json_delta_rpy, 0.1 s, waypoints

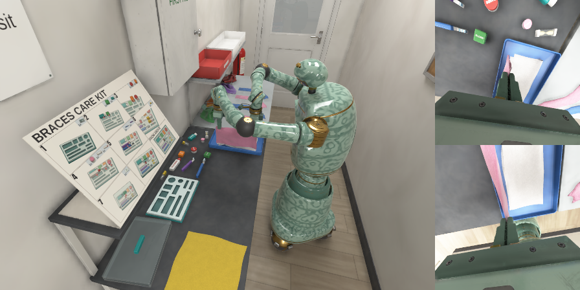R 402 72 154, -1 -1 -100, 1 -100 1, 2. L 600 76 154, -2 -2 -100, 2 -100 2, 2. Base. Camera 337 1198 887, 19 -78 -60, -97 -24 0

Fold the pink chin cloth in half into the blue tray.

{"right": {"position": {"x": -1.9, "y": -5.4, "z": -8.0}, "rotation": {"roll": -0.1, "pitch": -0.3, "yaw": -0.3}, "grip": 0.00}, "left": {"position": {"x": -0.8, "y": -5.5, "z": -8.0}, "rotation": {"roll": 0.4, "pitch": 0.3, "yaw": 0.5}}, "base": {"forward": 0.1, "left": -0.7, "turn_left": 0.0}}
